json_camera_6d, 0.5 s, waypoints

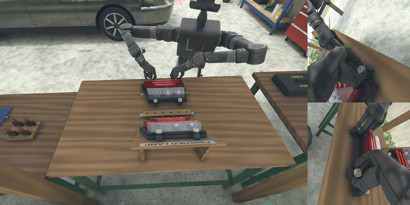R -30 -170 1087, -4 81 59, 93 24 -28, 30, tips 15 24 124, 24 69 125, 6 70 125, -10 40 66, -21 39 60. L 162 -168 1085, -13 77 62, 93 31 -19, 15, tips 26 -32 123, 24 -64 126, 5 -59 125, -10 -43 56, -22 -42 51. Base. Camera 783, -1 -63 -77
{"right": {"position": [-0.030, -0.170, 1.087], "rotation": [0.369, -0.539, 0.758, 0.929, 0.244, -0.278], "gripper": 0.030, "thumb": [0.015, 0.024, 0.124], "index": [0.024, 0.069, 0.125], "middle": [0.006, 0.070, 0.125], "ring": [-0.010, 0.040, 0.066], "little": [-0.021, 0.039, 0.060]}, "left": {"position": [0.162, -0.168, 1.085], "rotation": [0.344, -0.553, 0.759, 0.930, 0.313, -0.193], "gripper": 0.015, "thumb": [0.026, -0.032, 0.123], "index": [0.024, -0.064, 0.126], "middle": [0.005, -0.059, 0.125], "ring": [-0.010, -0.043, 0.056], "little": [-0.022, -0.042, 0.051]}, "base": [0.000, 0.000, 0.000]}

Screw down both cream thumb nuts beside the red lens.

{"right": {"position": [-0.030, -0.169, 1.087], "rotation": [0.366, -0.541, 0.757, 0.930, 0.241, -0.277], "gripper": 0.029, "thumb": [0.015, 0.024, 0.124], "index": [0.024, 0.069, 0.125], "middle": [0.006, 0.069, 0.125], "ring": [-0.010, 0.040, 0.065], "little": [-0.021, 0.039, 0.060]}, "left": {"position": [0.162, -0.167, 1.086], "rotation": [0.338, -0.559, 0.757, 0.932, 0.307, -0.190], "gripper": 0.028, "thumb": [0.020, -0.024, 0.124], "index": [0.024, -0.071, 0.126], "middle": [0.006, -0.070, 0.125], "ring": [-0.010, -0.043, 0.059], "little": [-0.022, -0.041, 0.055]}, "base": [0.000, 0.000, 0.000]}
